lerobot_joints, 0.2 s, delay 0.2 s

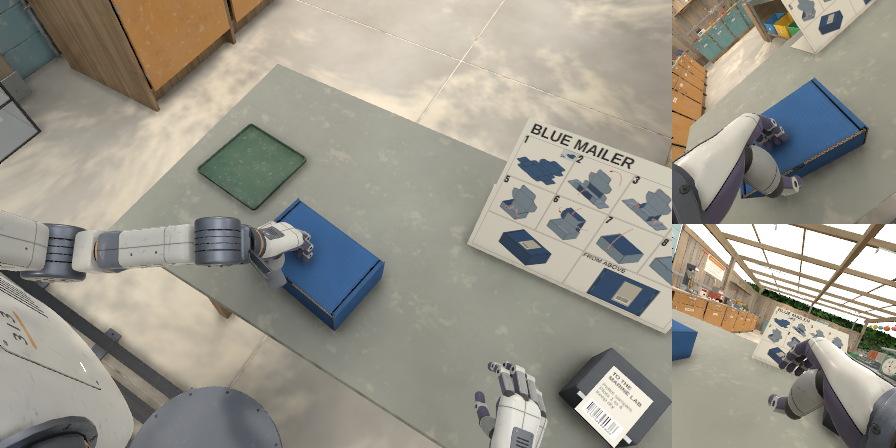R joints 32 73 -84 81 56 42 31, 505 -398 887, 52 47 -71, 75 14 64, 43, tips 15 18 124, 21 75 125, 4 77 125, -12 78 122, -28 80 109. L joints 13 12 -49 112 -6 -86 54, 438 5 879, -4 -10 -99, -100 -1 4, 59, tips 15 -10 124, 21 -83 125, 5 -85 125, -12 -84 121, -27 -81 109. Torso joints 806. Base. Camera 227 -311 1656, 38 35 -86, 67 -74 -1
{"right_j1.pos": 32.0, "right_j2.pos": 72.7, "right_j3.pos": -83.9, "right_j4.pos": 81.0, "right_j5.pos": 55.6, "right_j6.pos": 42.5, "right_j7.pos": 30.8, "right_grip.pos": 45, "right_thumb_x.pos": 15.3, "right_thumb_y.pos": 17.9, "right_thumb_z.pos": 124.3, "right_index_x.pos": 21.2, "right_index_y.pos": 74.8, "right_index_z.pos": 125.2, "right_middle_x.pos": 4.3, "right_middle_y.pos": 77.3, "right_middle_z.pos": 125.1, "right_ring_x.pos": -12.4, "right_ring_y.pos": 78.0, "right_ring_z.pos": 121.8, "right_little_x.pos": -27.5, "right_little_y.pos": 80.1, "right_little_z.pos": 109.4, "left_j1.pos": 12.9, "left_j2.pos": 12.4, "left_j3.pos": -49.0, "left_j4.pos": 112.0, "left_j5.pos": -5.9, "left_j6.pos": -85.5, "left_j7.pos": 53.8, "left_grip.pos": 61, "left_thumb_x.pos": 15.1, "left_thumb_y.pos": -10.3, "left_thumb_z.pos": 124.5, "left_index_x.pos": 21.0, "left_index_y.pos": -82.7, "left_index_z.pos": 125.2, "left_middle_x.pos": 4.6, "left_middle_y.pos": -85.3, "left_middle_z.pos": 125.2, "left_ring_x.pos": -12.3, "left_ring_y.pos": -83.6, "left_ring_z.pos": 121.3, "left_little_x.pos": -27.2, "left_little_y.pos": -80.8, "left_little_z.pos": 108.7, "t1.pos": 806.4, "forward.pos": 0.0, "left.pos": 0.0, "turn_left.pos": 0.0}

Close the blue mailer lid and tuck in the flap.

{"right_j1.pos": 23.2, "right_j2.pos": 68.5, "right_j3.pos": -78.2, "right_j4.pos": 68.8, "right_j5.pos": 68.2, "right_j6.pos": 56.2, "right_j7.pos": 20.6, "right_grip.pos": 48, "right_thumb_x.pos": 15.3, "right_thumb_y.pos": 16.4, "right_thumb_z.pos": 124.2, "right_index_x.pos": 21.2, "right_index_y.pos": 77.4, "right_index_z.pos": 125.0, "right_middle_x.pos": 4.3, "right_middle_y.pos": 77.4, "right_middle_z.pos": 124.9, "right_ring_x.pos": -12.5, "right_ring_y.pos": 78.2, "right_ring_z.pos": 121.7, "right_little_x.pos": -27.5, "right_little_y.pos": 80.1, "right_little_z.pos": 109.4, "left_j1.pos": 13.0, "left_j2.pos": 12.2, "left_j3.pos": -48.5, "left_j4.pos": 110.5, "left_j5.pos": -4.5, "left_j6.pos": -85.3, "left_j7.pos": 53.4, "left_grip.pos": 60, "left_thumb_x.pos": 15.2, "left_thumb_y.pos": -10.6, "left_thumb_z.pos": 124.5, "left_index_x.pos": 21.2, "left_index_y.pos": -82.1, "left_index_z.pos": 125.2, "left_middle_x.pos": 4.4, "left_middle_y.pos": -83.1, "left_middle_z.pos": 125.3, "left_ring_x.pos": -12.4, "left_ring_y.pos": -83.4, "left_ring_z.pos": 121.3, "left_little_x.pos": -27.2, "left_little_y.pos": -80.5, "left_little_z.pos": 108.7, "t1.pos": 806.2, "forward.pos": 0.0, "left.pos": 0.1, "turn_left.pos": 0.0}
